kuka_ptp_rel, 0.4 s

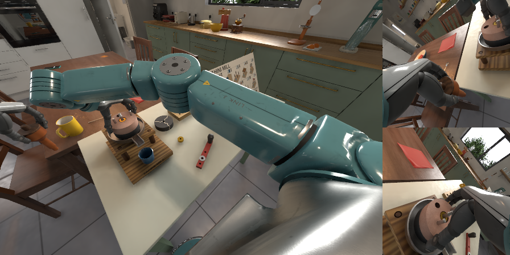R joints 108 -8 -101 52 -115 106 -68, 618 -52 165, 1 -11 -99, 52 -85 10, 96, tips 16 -20 119, 22 96 125, 5 96 127. L joints 92 31 -61 65 76 -72 -6, 681 197 193, 0 0 -100, -82 57 0, 46, tips 15 -14 125, 21 -74 125, 4 -76 125. Torso joints 238. Base. Camera 163 -47 493, 57 -41 -71, -59 -81 0

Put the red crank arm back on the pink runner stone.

R: PTP_REL {A1 6.94, A2 4.30, A3 2.76, A4 6.54, A5 2.34, A6 1.97, A7 -5.30}
R: GRIP(89.6)
R: SET_thumb({thumb_x -0.9, thumb_y 7.7, thumb_z 5.1})
R: SET_index({index_x -0.3, index_y -13.4, index_z 0.1})
R: SET_middle({middle_x -0.6, middle_y -11.0, middle_z -0.7})
L: PTP_REL {A1 0.03, A2 -0.11, A3 -0.04, A4 -0.11, A5 -0.03, A6 0.01, A7 0.00}
L: GRIP(30.9)
